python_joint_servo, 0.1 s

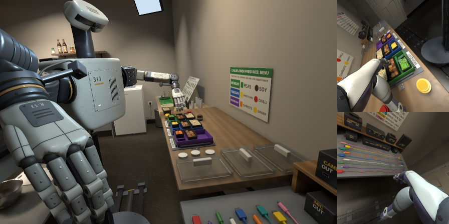R joints 60 97 -46 126 -104 71 -136, 440 -420 231, 0 0 -100, 98 -18 0, 96, tips 15 -12 123, 21 106 124, 4 106 125, -13 107 122, -28 104 102. L joints 91 126 -102 99 126 -78 -93, 204 572 86, 2 -1 -100, -53 85 -2, 96, tips 15 21 118, 21 -115 119, 4 -115 120, -13 -116 116, -28 -113 96. Torso joints 688. Base. Camera 655 -561 400, -40 88 -27, 92 40 -7
right.servo_j([1.040, 1.693, -0.810, 2.200, -1.817, 1.234, -2.376])
right.gripper.move(0.096)
right.move_thumb(0.015, -0.012, 0.123)
right.move_index(0.021, 0.106, 0.124)
right.move_middle(0.004, 0.106, 0.125)
right.move_ring(-0.013, 0.107, 0.122)
right.move_little(-0.028, 0.104, 0.102)
left.servo_j([1.590, 2.196, -1.780, 1.729, 2.204, -1.358, -1.618])
left.gripper.move(0.096)
left.move_thumb(0.015, 0.021, 0.118)
left.move_index(0.021, -0.115, 0.119)
left.move_middle(0.004, -0.115, 0.120)
left.move_ring(-0.013, -0.116, 0.116)
left.move_little(-0.028, -0.113, 0.096)
torso.move(0.688)
base.move(0.000, 0.000, 0.000)

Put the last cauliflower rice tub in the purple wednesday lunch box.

left.servo_j([1.583, 2.231, -1.774, 1.596, 2.218, -1.461, -1.740])
left.move_thumb(0.015, 0.022, 0.118)
left.move_index(0.022, -0.114, 0.120)
left.move_ring(-0.013, -0.115, 0.116)
left.move_little(-0.028, -0.114, 0.096)
